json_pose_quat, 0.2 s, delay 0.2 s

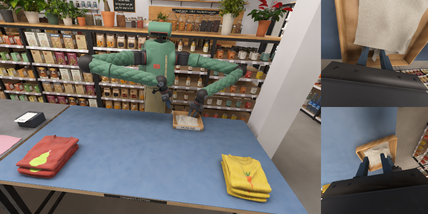R 613 -9 160, -3 37 -93, -95 27 14, 34. L 581 202 31, -7 -25 -97, -25 -93 26, 32. Base. Camera 1597 -281 711, -85 18 -49, 18 98 5
{"right": {"position": [0.613, -0.009, 0.160], "rotation": [0.098, -0.582, 0.791, 0.160], "gripper": 0.034}, "left": {"position": [0.581, 0.202, 0.031], "rotation": [0.129, 0.983, -0.130, -0.017], "gripper": 0.032}, "base": [0.000, 0.000, 0.000]}

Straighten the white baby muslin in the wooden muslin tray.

{"left": {"position": [0.582, 0.208, 0.068], "rotation": [0.096, 0.987, -0.130, -0.012], "gripper": 0.036}}
